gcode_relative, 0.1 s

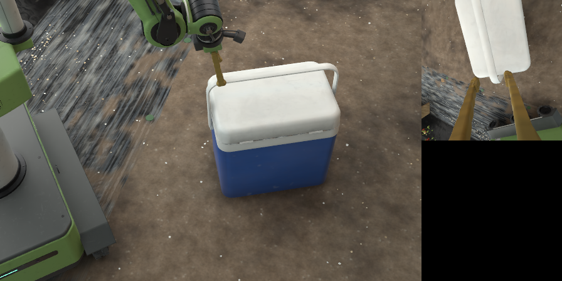R 168 680 476, -20 21 -96, 91 -32 -26, 61. Camera 1207 178 1540, -59 26 -76, 45 89 -4

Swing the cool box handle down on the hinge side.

G91 G1 X-0.4 Y-0.2 Z-1.0
